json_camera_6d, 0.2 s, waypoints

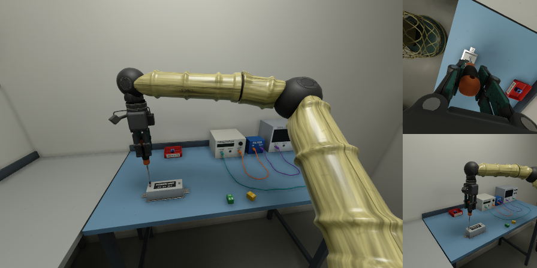R -211 56 530, 0 92 39, -24 -37 90, 31. Base. Camera 483, 0 -92 -39
{"arm": {"position": [-0.211, 0.056, 0.530], "rotation": [-0.971, 0.092, -0.221, -0.239, -0.374, 0.896], "gripper": 0.031}, "base": [0.000, 0.000, 0.000]}

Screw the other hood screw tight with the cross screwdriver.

{"arm": {"position": [-0.211, 0.062, 0.532], "rotation": [-0.971, 0.091, -0.220, -0.238, -0.376, 0.896], "gripper": 0.022}, "base": [0.000, 0.000, 0.000]}
